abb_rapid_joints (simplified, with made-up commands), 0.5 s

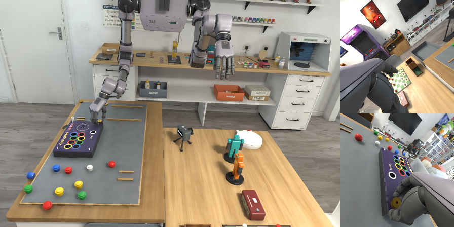R joints -12 3 87 -25 -48 48, 390 -343 950, -1 0 -100, 82 -57 -1, 30, tips 15 24 125, 22 69 126, 5 69 125, -11 40 65, -27 38 59. L joints 40 -3 105 -3 -108 -1, 589 256 1362, 0 0 -100, -100 0 0, 96, tips 15 12 123, 26 -105 124, 5 -106 125, -16 -106 122, -40 -102 103. Torso joints 747. Base. Camera 1650 3 1723, -87 5 -48, 1 100 7
T_ROB_R: MoveAbsJ [-11.6,2.7,87.0,-24.5,-47.7,47.9], v10, fine, tool0;
T_ROB_R: g_MoveTo 29.6;
T_ROB_R: Set_thumb [15.0,24.4,124.6];
T_ROB_R: Set_index [22.4,69.0,125.8];
T_ROB_R: Set_middle [5.0,69.2,125.5];
T_ROB_R: Set_ring [-11.3,40.3,65.3];
T_ROB_R: Set_little [-27.1,37.6,59.0];
T_ROB_L: MoveAbsJ [39.6,-2.9,105.1,-3.0,-107.7,-0.8], v10, fine, tool0;
T_ROB_L: g_MoveTo 96.0;
T_ROB_L: Set_thumb [15.0,12.0,123.1];
T_ROB_L: Set_index [25.9,-105.4,124.4];
T_ROB_L: Set_middle [5.0,-106.2,125.3];
T_ROB_L: Set_ring [-16.1,-106.3,121.7];
T_ROB_L: Set_little [-39.7,-102.0,103.2];
Set_torso [746.6];
Set_base [0.0,0.0,0.0];

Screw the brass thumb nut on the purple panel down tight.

T_ROB_R: MoveAbsJ [-11.3,19.7,92.3,39.5,-48.4,-34.0], v600, fine, tool0;
T_ROB_R: Set_thumb [14.9,24.6,124.6];
T_ROB_R: Set_index [22.2,68.9,125.8];
T_ROB_R: Set_middle [5.0,68.5,125.3];
T_ROB_R: Set_ring [-11.4,40.3,65.9];
T_ROB_R: Set_little [-27.1,37.6,59.2];
Set_base [0.1,-0.1,0.0];
